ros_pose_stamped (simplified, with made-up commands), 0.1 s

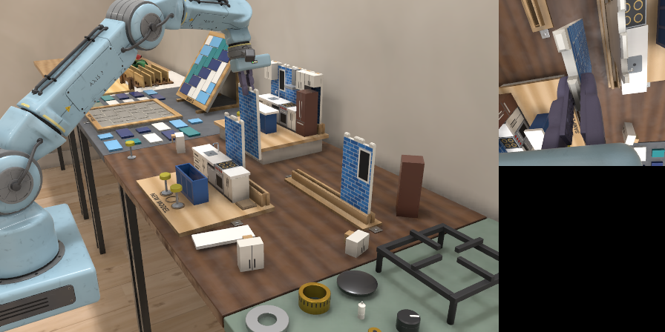R 677 200 273, 4 -25 -97, -100 0 -4, 8. Base. Camera 88 -906 568, 44 82 -38, 88 -48 -2
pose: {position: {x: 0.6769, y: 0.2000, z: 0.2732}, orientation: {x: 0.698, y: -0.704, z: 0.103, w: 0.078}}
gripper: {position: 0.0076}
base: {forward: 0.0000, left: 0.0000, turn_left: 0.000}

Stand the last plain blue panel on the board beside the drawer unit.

pose: {position: {x: 0.6597, y: 0.2407, z: 0.2772}, orientation: {x: 0.699, y: -0.703, z: 0.098, w: 0.086}}
gripper: {position: 0.0057}
base: {forward: 0.0000, left: 0.0001, turn_left: 0.000}
